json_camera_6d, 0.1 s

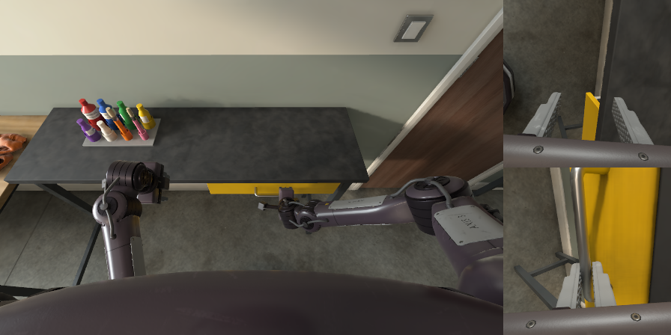R 123 113 880, 0 -16 99, 0 -99 -16, 12. L -276 64 699, 1 22 98, 0 -98 22, 59. Base. Head 0 57. Camera 1568, 0 -54 -84
{"right": {"position": [0.123, 0.113, 0.880], "rotation": [-1.000, 0.004, 0.003, -0.005, -0.987, -0.162], "gripper": 0.012}, "left": {"position": [-0.276, 0.064, 0.699], "rotation": [-1.000, 0.000, 0.007, 0.001, -0.977, 0.215], "gripper": 0.059}, "base": [0.000, 0.000, 0.000], "head": [0.000, 1.002]}

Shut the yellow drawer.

{"right": {"position": [0.124, 0.114, 0.880], "rotation": [-1.000, -0.002, 0.006, 0.001, -0.987, -0.163], "gripper": 0.026}, "left": {"position": [-0.276, 0.064, 0.699], "rotation": [-1.000, 0.000, 0.007, 0.001, -0.977, 0.215], "gripper": 0.060}, "base": [0.000, 0.000, 0.000], "head": [0.001, 1.001]}
